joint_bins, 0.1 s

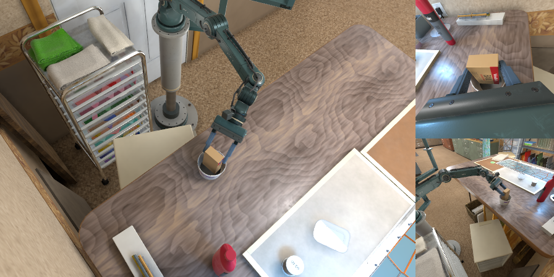R joints -35 65 36 55 24 10, 718 238 1056, 78 -37 -50, -43 -90 0, 63. Camera 1165 149 2032, -46 5 -89, -7 99 10

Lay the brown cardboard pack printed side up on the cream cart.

129 121 134 122 127 126 141
